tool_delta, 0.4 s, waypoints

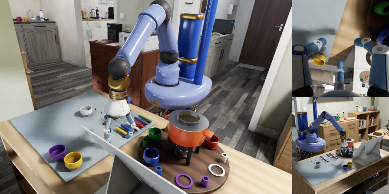R -91 436 561, -6 99 -14, 63 -8 -78, 74, tips 0 -45 146, 39 22 146, -39 23 146. Base. Camera 531, 2 44 90, 100 -6 0

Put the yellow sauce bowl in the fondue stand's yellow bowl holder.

R352472530504488552501t500500500i500500500m500500500
